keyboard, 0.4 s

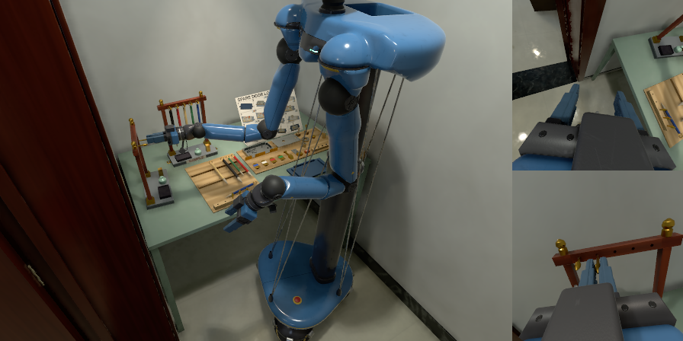R -483 725 1174, -94 -1 -34, -34 0 94, 11. L -100 788 737, -66 75 9, 0 -11 99, 62. Base. Camera 1851, -1 61 79, 100 1 0

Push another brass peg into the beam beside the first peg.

R> a9 s4 e1 j1 x1 L> x1
